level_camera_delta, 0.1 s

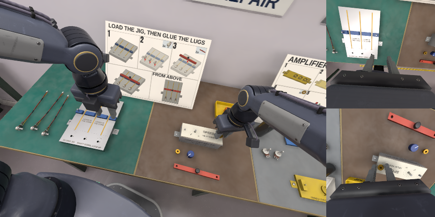R 263 503 232, 0 100 0, -99 0 -17, 25. L -145 412 251, 0 100 0, 98 0 -19, 37. Base. Camera 575, 7 83 56, 100 -8 0

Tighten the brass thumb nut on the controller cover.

R499501500500445500500 L500500500 B500500500
